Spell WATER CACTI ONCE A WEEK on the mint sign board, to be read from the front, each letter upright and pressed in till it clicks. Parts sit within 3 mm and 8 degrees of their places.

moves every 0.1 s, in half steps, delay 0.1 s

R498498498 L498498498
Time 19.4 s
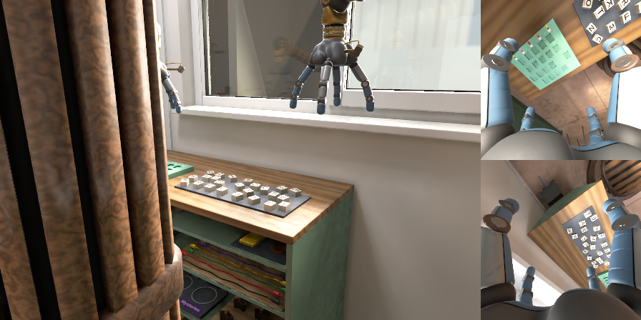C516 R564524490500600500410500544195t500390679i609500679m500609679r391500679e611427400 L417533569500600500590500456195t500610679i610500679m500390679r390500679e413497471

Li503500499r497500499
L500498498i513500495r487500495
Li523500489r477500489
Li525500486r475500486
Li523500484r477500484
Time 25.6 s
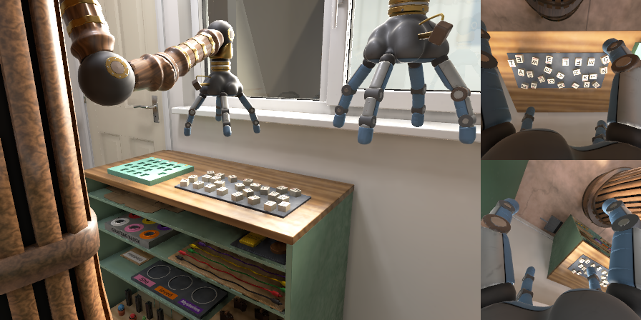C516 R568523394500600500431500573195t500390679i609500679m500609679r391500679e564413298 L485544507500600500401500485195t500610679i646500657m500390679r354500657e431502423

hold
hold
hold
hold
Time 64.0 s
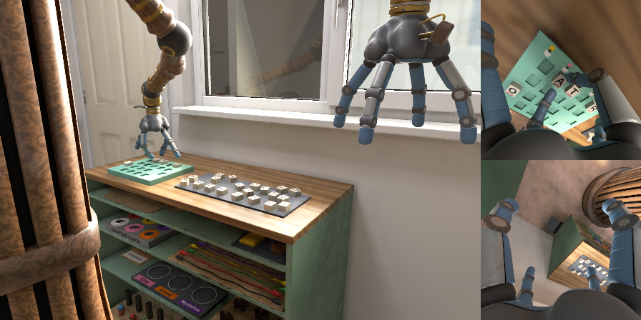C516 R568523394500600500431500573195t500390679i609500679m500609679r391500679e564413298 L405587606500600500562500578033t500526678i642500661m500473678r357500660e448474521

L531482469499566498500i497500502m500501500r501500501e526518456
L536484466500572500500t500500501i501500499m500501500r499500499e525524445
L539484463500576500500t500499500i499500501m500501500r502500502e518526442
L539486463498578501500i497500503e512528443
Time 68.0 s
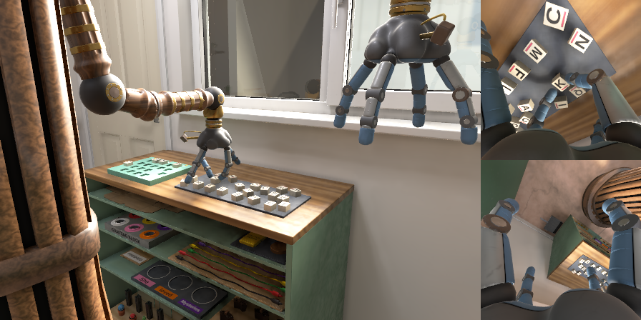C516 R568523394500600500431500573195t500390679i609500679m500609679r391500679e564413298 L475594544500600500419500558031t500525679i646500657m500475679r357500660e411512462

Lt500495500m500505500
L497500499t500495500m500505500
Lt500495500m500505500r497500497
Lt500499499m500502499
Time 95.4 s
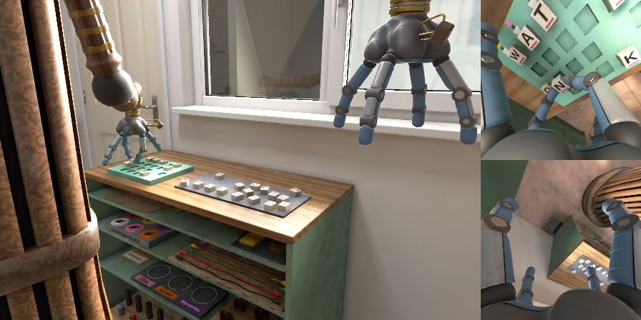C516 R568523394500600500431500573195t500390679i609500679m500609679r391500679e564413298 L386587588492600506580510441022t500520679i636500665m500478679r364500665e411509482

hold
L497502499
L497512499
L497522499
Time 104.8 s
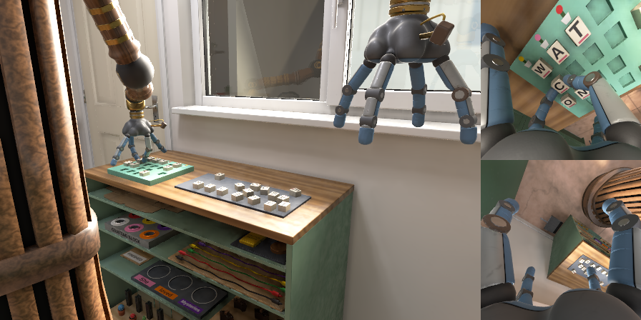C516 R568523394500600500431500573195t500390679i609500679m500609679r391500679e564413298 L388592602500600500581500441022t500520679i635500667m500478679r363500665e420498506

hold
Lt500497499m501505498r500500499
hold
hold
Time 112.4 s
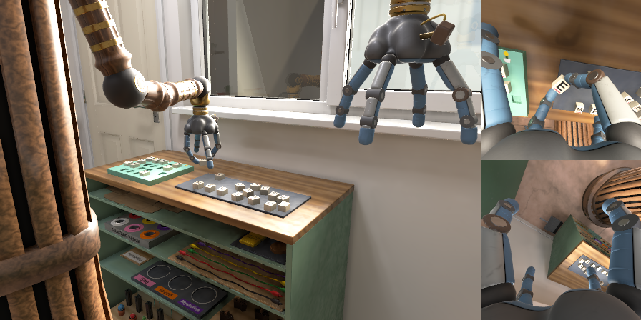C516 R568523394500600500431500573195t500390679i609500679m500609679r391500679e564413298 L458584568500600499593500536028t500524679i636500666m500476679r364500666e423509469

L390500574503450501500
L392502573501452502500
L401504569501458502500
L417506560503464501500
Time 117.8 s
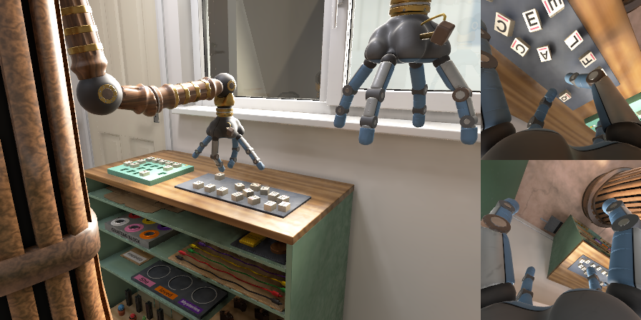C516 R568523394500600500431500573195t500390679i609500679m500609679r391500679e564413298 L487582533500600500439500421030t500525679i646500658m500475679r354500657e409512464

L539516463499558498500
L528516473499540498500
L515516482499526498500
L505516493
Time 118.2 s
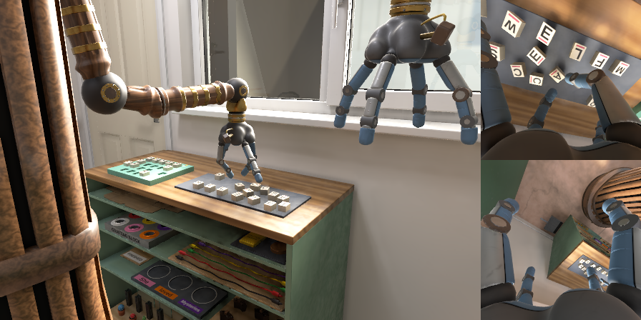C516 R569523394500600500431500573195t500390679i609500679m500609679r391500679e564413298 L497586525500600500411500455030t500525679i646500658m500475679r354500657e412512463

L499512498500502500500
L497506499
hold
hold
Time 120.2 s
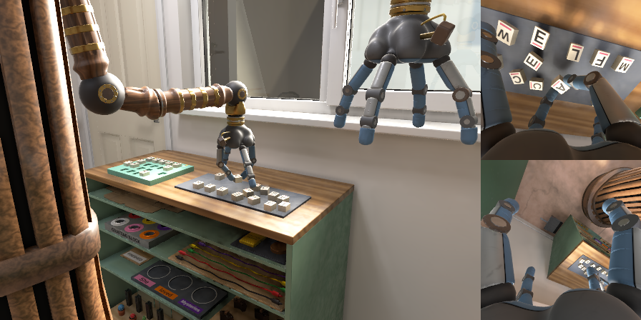C516 R568523394500600500431500573195t500390679i609500679m500609679r391500679e564413298 L495587525500600501407501464023t500520679i637500665m500478679r363500665e410512463

L401490548498536501500
L387494556500542500500
L383496558500544500500
L383494558500544500500
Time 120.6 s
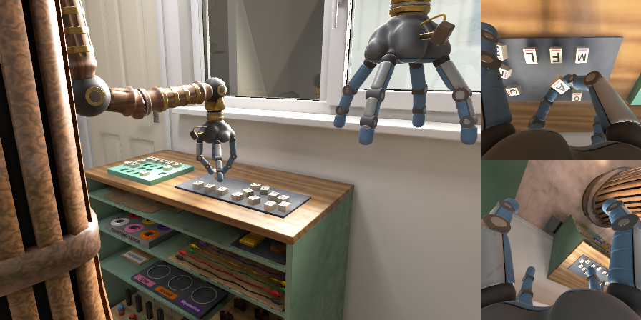C516 R568523394500600500431500573195t500390679i609500679m500609679r391500679e564413298 L474585535500600500400500490023t500520679i636500665m500478679r364500665e400513462

L383496558501544502500e461500499
L383496558503544501500
L382496559501546502500
L382496559500544500500
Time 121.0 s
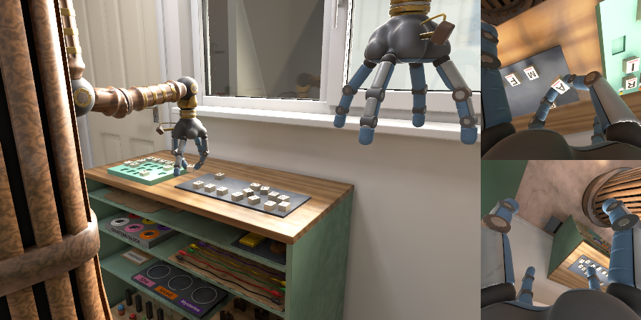C516 R568523394500600500431500573195t500390679i609500679m500609679r391500679e564413298 L449584548500600500403500525023t500520679i636500665m500478679r364500665e390513462

L396500551500540500500
L410504543501534502500
L435510531503524501500
L459514521503514501500
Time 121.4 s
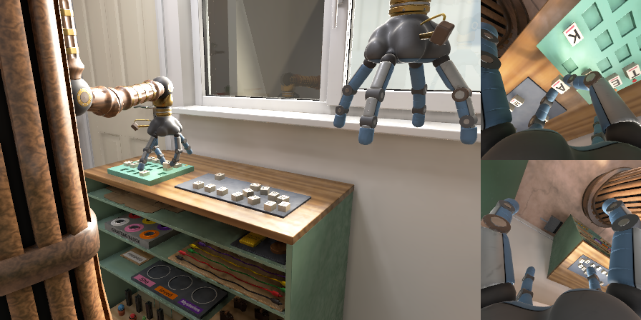C516 R568523394500600500431500573195t500390679i609500679m500609679r391500679e564413298 L425584560501600499416501554023t500520679i636500665m500478679r364500665e390513462

L480514509501508502500
L494512501501502502500
hold
hold
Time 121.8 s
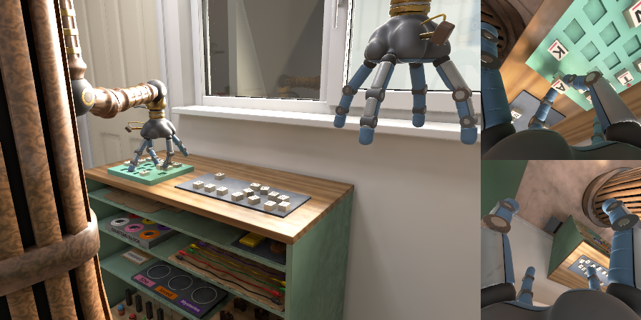C516 R568523394500600500431500573195t500390679i609500679m500609679r391500679e564413298 L420587562500600500420501560023t500520679i636500665m500478679r364500665e391513463

L498500501
hold
hold
hold
L497514499
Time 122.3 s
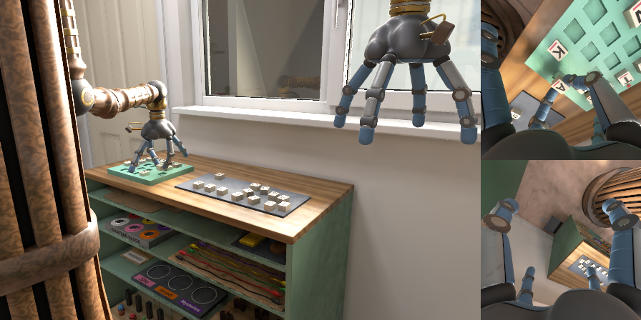C516 R568523394500600500431500573195t500390679i609500679m500609679r391500679e564413298 L420587563500600500419500559023t500520679i636500665m500478679r364500665e390513463

L497526499
L497522499
L497512499
L497508499
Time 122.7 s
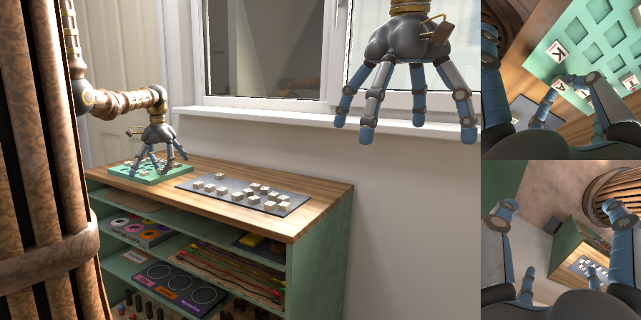C516 R568523394500600500431500573195t500390679i609500679m500609679r391500679e564413298 L420592563500600500419500559023t500520679i636500665m500478679r364500665e391513463

L497508499
hold
hold
hold
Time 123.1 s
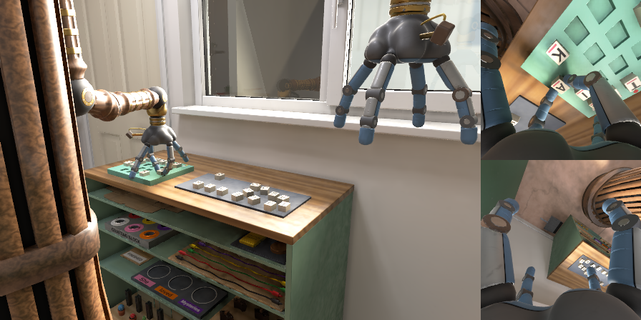C516 R568523394500600500431500573195t500390679i609500679m500609679r391500679e564413298 L420593562500600500419500559023t500520679i636500665m500478679r364500665e391513463

L497502499t500499500m500502499
Lt500501500m500501500
Lm500499500
Lt500502500m500498500
Lt500502500m500497500
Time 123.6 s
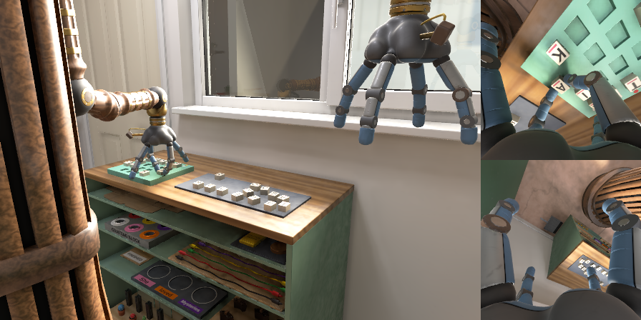C516 R568523394500600500431500573195t500390679i609500679m500609679r391500679e564413298 L420593562500600500419500559024t500521679i636500665m500478679r364500665e391513463

L498498501t500502500
L498482501t500502500m500498500
L501466497t500503500i503500498r497500498
L515464485500502500500t500502500i506500495r494500495
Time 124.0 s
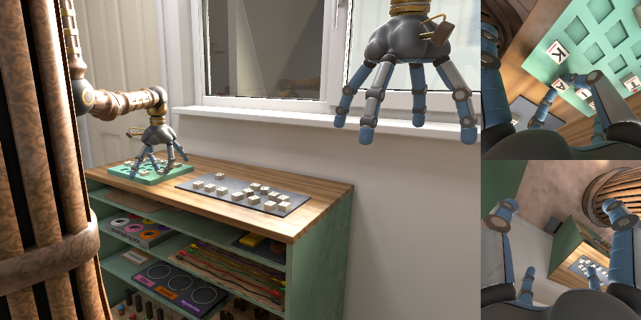C516 R568523394500600500431500573195t500390679i609500679m500609679r391500679e564413298 L420592563500600500419500559029t500523679i636500665m500475679r364500665e391513463

L534468470500506500500i507500494r492500494
L559472454499508498500i506500495r493500495
L576476440499508498500i505500496
L588484431500508500500r499500498
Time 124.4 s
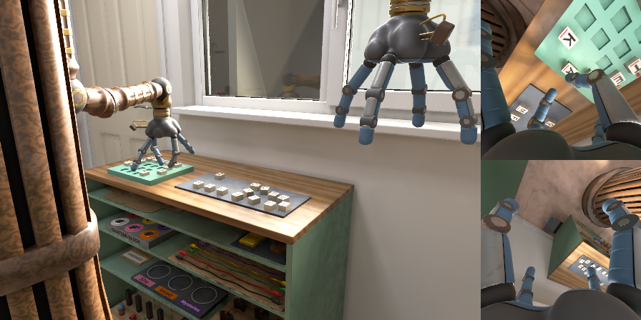C516 R568523394500600500431500573195t500390679i609500679m500609679r391500679e564413298 L428584556500600501422500562031t500525679i643500660m500475679r356500659e386513461

L592492426497510499500r498500498
L594496425497510499500
L595498427499510498500r495500496
L592500426499510498500
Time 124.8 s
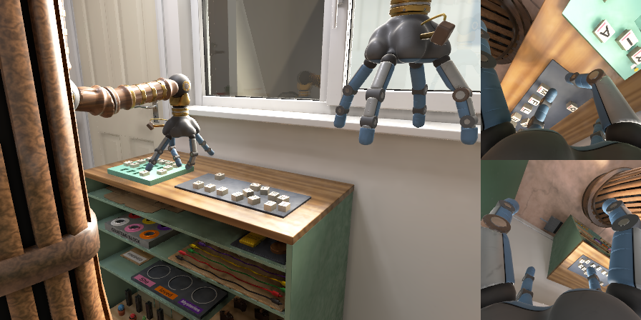C516 R569523394500600500431500573195t500390679i609500679m500609679r391500679e564413298 L449582540499600501426499567031t500525679i646500657m500475679r357500660e383513459

L592498426497510499500r498500498
L592498426497510499500
L592498426499510498500
L593498428499510498500
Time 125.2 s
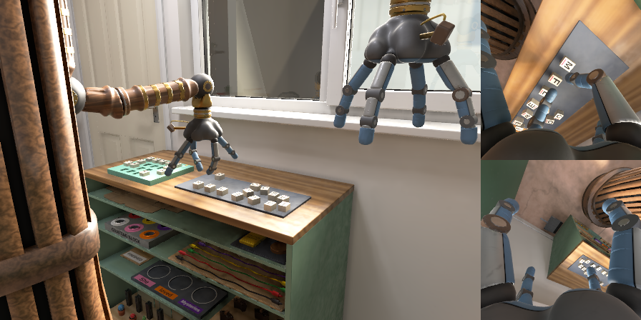C516 R568523394500600500431500573195t500390679i609500679m500609679r391500679e564413298 L470582523499600500431499573031t500525679i646500657m500475679r354500658e388513459

L593498428499510498500
L594498425499510498500
L590500427499510498500
L581510435499510498500
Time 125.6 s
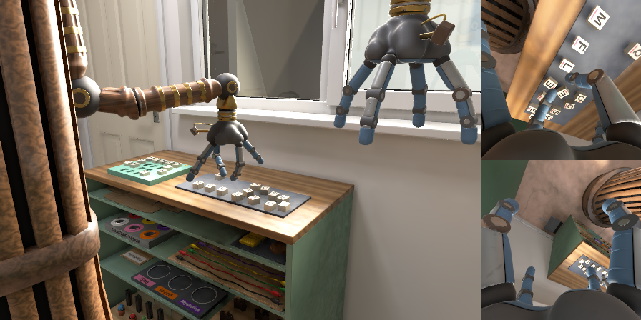C516 R568523394500600500431500573195t500390679i609500679m500609679r391500679e564413298 L491581507500600501437499578031t500525679i646500657m500475679r354500658e398513459

L568520444499508498500
L548524460499506498500
L531522474
L512518489
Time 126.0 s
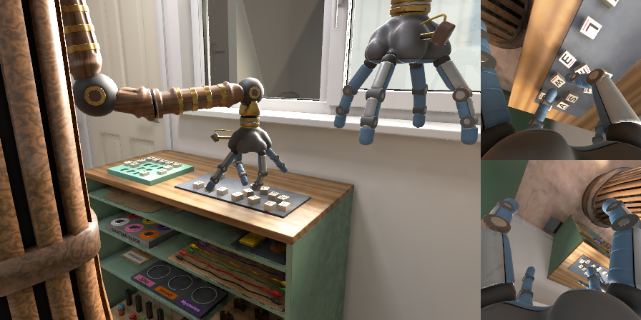C516 R569524394500600500431500573195t500390679i609500679m500609679r391500679e564413298 L507585494500600500442500582031t500525679i646500657m500475679r354500658e409512459

L501514497
hold
hold
hold
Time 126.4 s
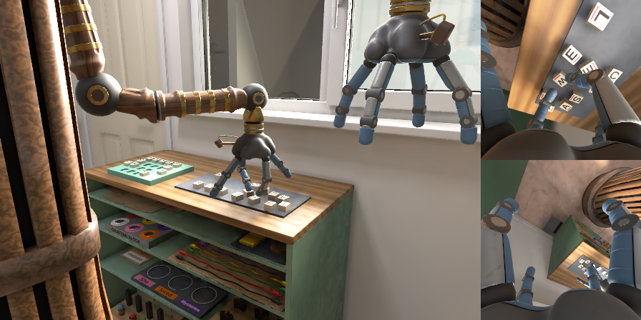C516 R568523394500600500431500573195t500390679i609500679m500609679r391500679e564413298 L509589493500600500442500582031t500525679i646500657m500475679r354500658e410512459

L498520501
L498538501500502500500
L498530501
L498514501t500497500m500503500
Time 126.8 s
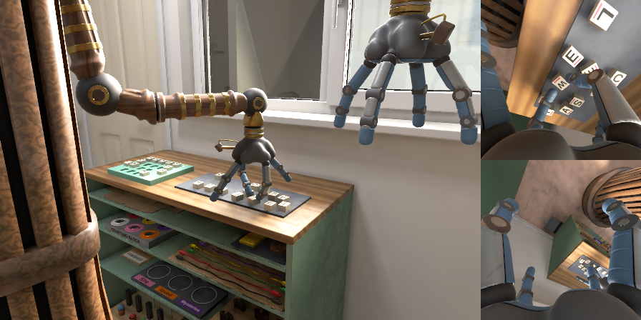C516 R568523394500600500431500573195t500390679i609500679m500609679r391500679e564413298 L509593493500600500443500582031t500525679i646500657m500475679r354500658e411512459

L496504500t500494500m500505500
Lm500505500
Lt500494500m500506500
Lt500498499m500503498
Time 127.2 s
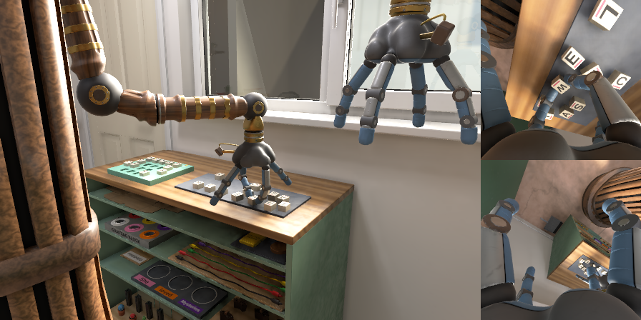C516 R568523394500600500431500573195t500390679i609500679m500609679r391500679e564413298 L509595493500600500443500582024t500521679i646500657m500478680r354500658e411512459

Lt500498498i496500504m500504497r504500503
L497496499i493500506r506500505
L497476499r507500506
L496458502i497500503m500503499r506500505
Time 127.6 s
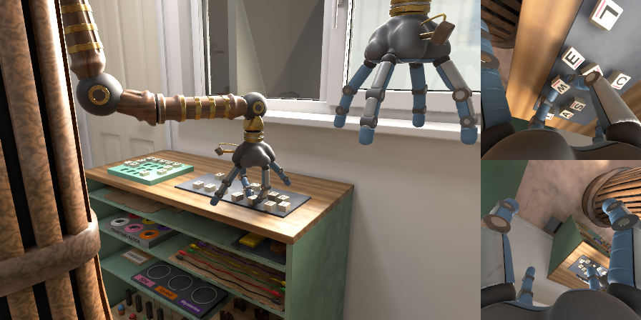C516 R569523394500600500431500573195t500390679i609500679m500609679r391500679e564413298 L509595493500600500443500582023t500521679i643500660m500478679r357500660e411512459

L486464508500498500500i497500502
L472480515
L451488532500496500500
L429488546500494500500i498500501r502500501
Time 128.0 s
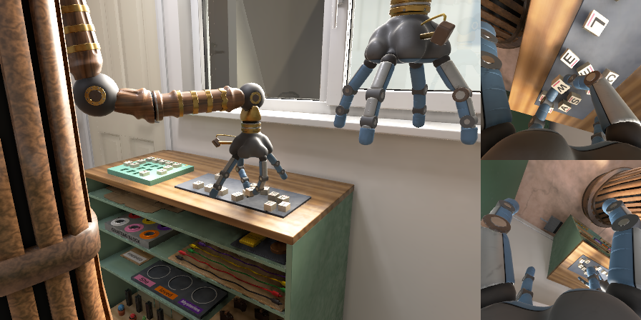C516 R568523394500600500431500573195t500390679i609500679m500609679r391500679e564413298 L506588494500600500442500582023t500521679i638500664m500478679r363500665e408513459

L408490557500494500500
L394492565500494500500
L390494570500492500500e432500505
L392496569498492501500
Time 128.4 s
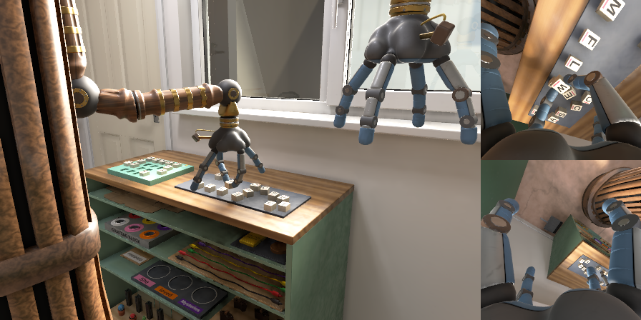C516 R568523394500600500431500573195t500390679i609500679m500609679r391500679e564413298 L488586507501600500439500579023t500521679i636500665m500478679r365500666e394513459

L392496569498492501500
L390498570501492502500
L391498567501492502500
L391498567500492500500
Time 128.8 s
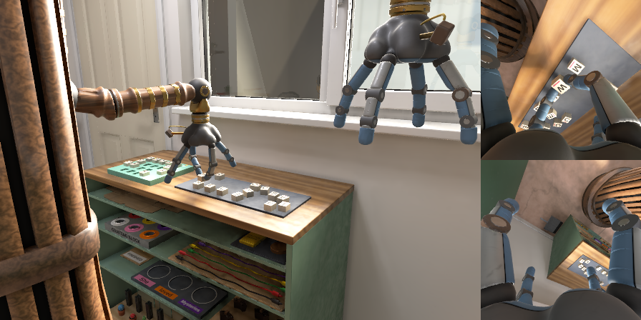C516 R568523394500600500431500573195t500390679i609500679m500609679r391500679e564413298 L464585523500600500434500575023t500521679i636500665m500478679r365500666e381513459

L390496570502492499500
L390498570501492502500
L392498569501492502500e485496502
L392498569501492502500e489498504
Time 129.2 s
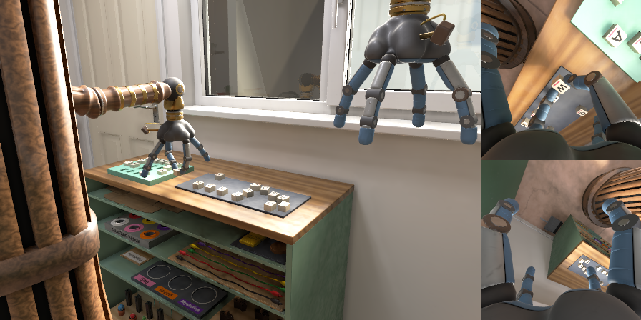C516 R568523394500600500431500573195t500390679i609500679m500609679r391500679e564413298 L439584538500600500430501571023t500521679i636500665m500478679r365500666e374512457

L392498569501492502500
L392496569500492500500
L391496567503492501500
L395498567503492501500
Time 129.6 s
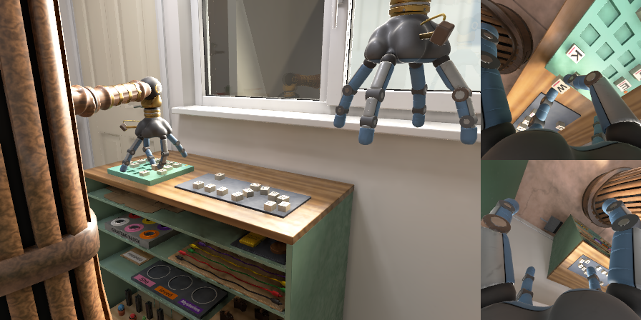C516 R568523394500600500431500573195t500390679i609500679m500609679r391500679e564413298 L415584554501600499425501567023t500521679i636500665m500478679r365500666e374512459

L413500557
L431502545501496502500
L440502540502494504500
L443502538
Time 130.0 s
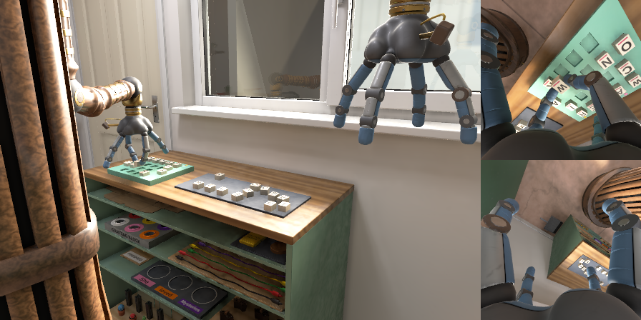C516 R568523394500600500431500573195t500390679i609500679m500609679r391500679e564413298 L396584566501600499423502563023t500521679i636500665m500478679r365500666e387513463

L442504536502496504500
L442506536502494504500e597482563
L449506535
L461506528502498504500
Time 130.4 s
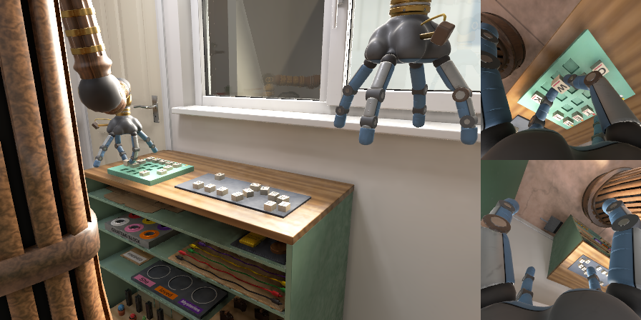C516 R569523394500600500431500573195t500390679i609500679m500609679r391500679e564413298 L383585574501600499420501560023t500521679i636500665m500478679r365500666e409511474

L472508520502498504500
L489510509
L496508502
hold
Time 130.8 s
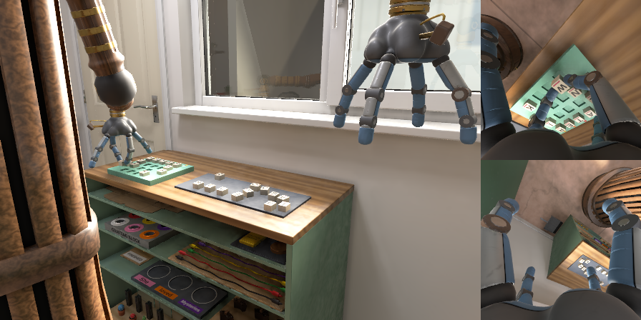C516 R568523394500600500431500573195t500390679i609500679m500609679r391500679e564413298 L377587578501600500420501559023t500521679i636500665m500478679r365500666e413509482

hold
hold
L498502501
L497512499
